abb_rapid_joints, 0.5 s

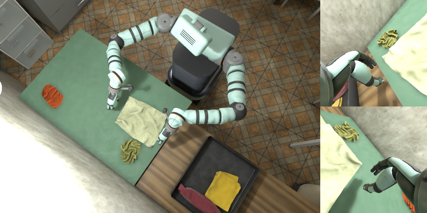R joints 98 59 -42 89 91 -103 74, 721 -194 87, 2 0 -100, 100 6 2, 39, tips 13 14 105, 18 65 105, 4 65 105. L joints 125 61 -84 89 97 -82 83, 718 135 86, 2 0 -100, -100 2 -2, 39, tips 13 -14 104, 18 -65 105, 3 -66 105. Torso joints 38. Base. Camera 823 202 1245, -20 -15 -97, -57 82 -1
T_ROB_R: MoveAbsJ [98.4,59.1,-42.3,88.9,90.7,-102.9,74.0], vmax, fine, tool0;
T_ROB_R: g_MoveTo 38.9;
T_ROB_R: Set_thumb [12.7,13.7,104.7];
T_ROB_R: Set_index [18.1,65.2,105.3];
T_ROB_R: Set_middle [3.5,65.3,105.2];
T_ROB_L: MoveAbsJ [125.4,60.9,-83.6,88.7,97.1,-81.7,82.9], vmax, fine, tool0;
T_ROB_L: g_MoveTo 38.7;
T_ROB_L: Set_thumb [12.9,-14.0,104.5];
T_ROB_L: Set_index [18.0,-64.9,105.1];
T_ROB_L: Set_middle [3.2,-65.8,105.3];
Set_torso [38.3];
Set_base [0.0,0.0,0.0];

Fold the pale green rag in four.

T_ROB_R: MoveAbsJ [97.7,55.0,-43.9,88.7,87.4,-100.9,74.0], vmax, fine, tool0;
T_ROB_R: g_MoveTo 38.0;
T_ROB_R: Set_thumb [12.6,14.2,104.7];
T_ROB_R: Set_index [18.1,65.0,105.2];
T_ROB_R: Set_middle [3.5,64.6,105.2];
T_ROB_L: MoveAbsJ [126.4,55.4,-86.5,90.6,94.8,-85.3,96.6], vmax, fine, tool0;
T_ROB_L: g_MoveTo 37.7;
T_ROB_L: Set_index [18.0,-64.8,105.1];
T_ROB_L: Set_middle [3.3,-64.4,105.3];
Set_base [0.0,-0.2,0.0];
